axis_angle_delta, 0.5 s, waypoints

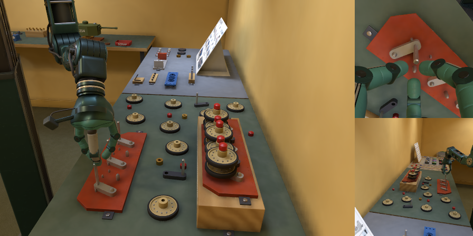R 105 -383 108, 0 0 -100, 24 97 -1, 17, tips 0 -17 152, 14 8 152, -14 8 152. Base. Camera 56 -965 500, 36 81 -46, 92 -39 2

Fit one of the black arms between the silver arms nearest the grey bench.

position: 19.0 -2.8 -0.9; rotation: 0.05 0.03 1.00 9.3; gripper: 1.9; thumb: 0.0 -0.1 0.0; index: 0.1 0.1 0.0; middle: -0.1 0.1 0.0
base: 0.0 0.0 0.0
